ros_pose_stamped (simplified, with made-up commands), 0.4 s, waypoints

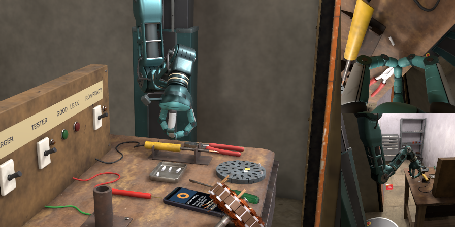R 363 174 25, 3 -3 -100, -100 -6 -2, 2, tips 0 -10 136, 8 5 136, -8 5 136. Camera 1636 536 494, -92 -27 -28, -28 96 0
pose: {position: {x: 0.3625, y: 0.1740, z: 0.0251}, orientation: {x: 0.729, y: -0.684, z: 0.020, w: 0.002}}
gripper: {position: 0.0025}
thumb: {thumb_x: 0.0000, thumb_y: -0.0097, thumb_z: 0.1364}
index: {index_x: 0.0080, index_y: 0.0046, index_z: 0.1362}
middle: {middle_x: -0.0084, middle_y: 0.0048, middle_z: 0.1359}

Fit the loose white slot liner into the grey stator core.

pose: {position: {x: 0.3817, y: 0.1587, z: 0.0197}, orientation: {x: 0.806, y: -0.587, z: 0.068, w: 0.005}}
gripper: {position: 0.0164}
thumb: {thumb_x: 0.0000, thumb_y: -0.0170, thumb_z: 0.1372}
index: {index_x: 0.0143, index_y: 0.0082, index_z: 0.1366}
middle: {middle_x: -0.0142, middle_y: 0.0082, middle_z: 0.1368}
